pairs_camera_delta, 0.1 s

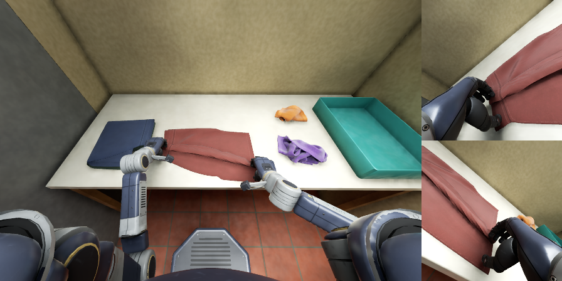R 196 137 641, 0 42 91, 1 -91 42, 41, tips 15 19 124, 21 75 125, 4 75 126, -13 76 121, -27 77 109. L -234 52 707, 0 39 92, -1 92 -39, 42, tips 15 -18 125, 21 -75 125, 4 -76 125, -13 -76 121, -27 -78 109. Base. Head 0 52. Camera 621, 0 -62 -79

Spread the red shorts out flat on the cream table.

R: position x=+0 y=+8 z=-6 rotation rx=-3.1 ry=+0.0 rz=+0.0 grip=+1 thumb thumb_x=+0 thumb_y=-1 thumb_z=+0 index index_x=+0 index_y=+1 index_z=-1 middle middle_x=-1 middle_y=+0 middle_z=+0 ring ring_x=+0 ring_y=+0 ring_z=+0 little little_x=+0 little_y=+0 little_z=+0 | L: position x=-1 y=+8 z=-7 rotation rx=-2.6 ry=+0.0 rz=+0.0 grip=-1 thumb thumb_x=+0 thumb_y=+0 thumb_z=+0 index index_x=+0 index_y=+0 index_z=+0 middle middle_x=+0 middle_y=+0 middle_z=+0 ring ring_x=+0 ring_y=+0 ring_z=+0 little little_x=+0 little_y=+0 little_z=+0 | base forward=+0 left=+0 turn_left=+0.0
